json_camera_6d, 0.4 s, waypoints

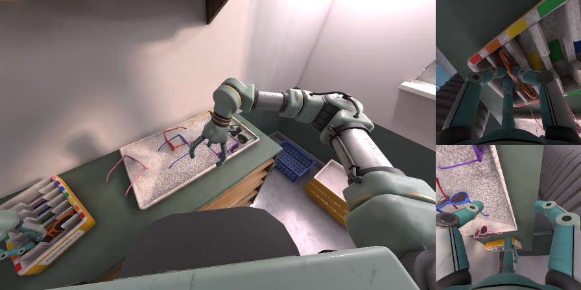R -40 34 552, -31 72 62, -10 63 -77, 96, tips 0 -56 147, 48 28 147, -49 28 147. L -564 289 444, 10 71 70, -77 -39 51, 12, tips 0 16 146, 11 -7 146, -11 -7 145. Base. Camera 598, 0 -66 -76
{"right": {"position": [-0.040, 0.034, 0.552], "rotation": [0.944, 0.307, 0.124, -0.102, 0.628, -0.772], "gripper": 0.096, "thumb": [0.000, -0.056, 0.147], "index": [0.048, 0.028, 0.147], "middle": [-0.049, 0.028, 0.147]}, "left": {"position": [-0.564, 0.289, 0.444], "rotation": [-0.634, 0.583, -0.508, -0.767, -0.392, 0.508], "gripper": 0.012, "thumb": [0.000, 0.016, 0.146], "index": [0.011, -0.007, 0.146], "middle": [-0.011, -0.007, 0.145]}, "base": [0.000, 0.000, 0.000]}

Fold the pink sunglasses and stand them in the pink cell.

{"right": {"position": [-0.040, 0.034, 0.552], "rotation": [0.944, 0.306, 0.124, -0.102, 0.628, -0.772], "gripper": 0.096, "thumb": [0.000, -0.056, 0.147], "index": [0.048, 0.028, 0.147], "middle": [-0.048, 0.029, 0.147]}, "left": {"position": [-0.564, 0.289, 0.444], "rotation": [-0.635, 0.583, -0.508, -0.767, -0.392, 0.508], "gripper": 0.022, "thumb": [0.000, 0.019, 0.147], "index": [0.016, -0.009, 0.146], "middle": [-0.016, -0.009, 0.146]}, "base": [0.000, 0.000, -0.001]}
